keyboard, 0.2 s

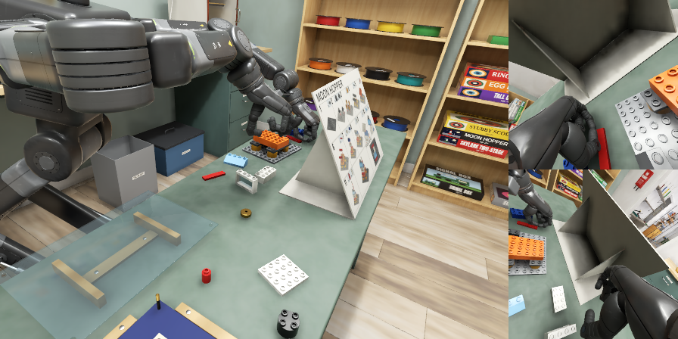R 59 276 658, 1 100 -1, 99 0 17, 24, tips 17 19 106, 16 74 108, 6 43 74, -10 40 66, -22 39 59. L 209 413 968, 0 100 -1, -87 0 50, 0, tips 17 -39 105, 20 -50 107, 7 -44 65, -10 -42 58, -22 -41 53. Base. Camera 1173, 4 49 87, 100 -8 0

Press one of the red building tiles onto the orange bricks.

R> x1 L> r11
